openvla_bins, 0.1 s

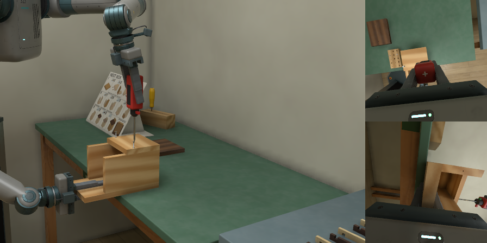R -264 222 1493, 85 -10 52, 3 -97 -24, 18. L -150 -76 1402, 17 91 37, 54 22 -81, 42. Base. Camera 599, 3 -97 -25

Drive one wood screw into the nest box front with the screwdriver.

128 128 128 128 128 128 0 127 131 129 128 128 128 62 128 128 128
